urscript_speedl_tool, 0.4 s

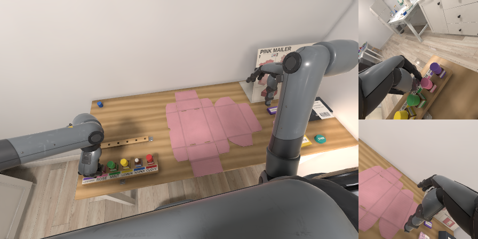R 290 390 388, 0 100 0, -21 0 98, 96, tips 17 -13 122, 29 106 123, 6 107 125, -18 107 121. L -335 625 173, 3 100 7, 17 -8 98, 0, tips 13 -51 119, 24 -52 122, 6 -44 69, -13 -40 60. Base. Camera 711, 0 83 56, 100 0 0

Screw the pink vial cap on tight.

speedl(in_tool([0.000, -0.002, -0.001, 0.00, 0.00, 0.00]), a=5) # right
rq_move(0) # right
set_thumb([0.000, 0.000, 0.000]) # right
set_index([0.000, 0.000, 0.000]) # right
set_middle([0.000, 0.000, 0.000]) # right
set_ring([0.000, 0.000, 0.000]) # right
speedl(in_tool([0.007, 0.013, -0.014, -0.04, 0.06, -0.47]), a=5) # left
rq_move(212) # left
set_thumb([-0.019, 0.109, 0.028]) # left
set_index([0.010, -0.100, 0.033]) # left
set_middle([0.000, 0.000, 0.020]) # left
set_ring([0.000, 0.000, 0.017]) # left
set_base([0.000, 0.000, 0.000])
